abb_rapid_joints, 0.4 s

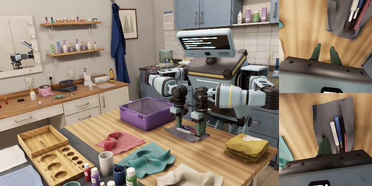R joints 125 11 -98 96 -88 83 -4, 470 11 58, 3 -1 -100, -100 2 -3, 0. L joints 121 42 -89 107 91 -91 -26, 498 185 81, 1 0 -100, -100 2 -1, 31. Torso joints 368. Base. Camera 1397 817 619, -60 -75 -27, -77 64 -7
T_ROB_R: MoveAbsJ [125.0,11.3,-98.0,95.9,-87.5,82.9,-4.5], vmax, fine, tool0;
T_ROB_R: g_MoveTo 0.0;
T_ROB_L: MoveAbsJ [120.9,41.7,-89.5,106.6,90.8,-90.6,-26.5], vmax, fine, tool0;
T_ROB_L: g_MoveTo 31.0;
Set_torso [367.8];
Set_base [0.0,0.0,0.0];

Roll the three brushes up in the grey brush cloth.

T_ROB_R: MoveAbsJ [125.0,10.6,-98.1,95.9,-88.0,82.7,-3.8], vmax, fine, tool0;
T_ROB_R: g_MoveTo 0.1;
T_ROB_L: MoveAbsJ [121.1,42.0,-89.4,106.4,90.9,-90.9,-27.1], vmax, fine, tool0;
Set_base [0.0,-0.2,0.0];
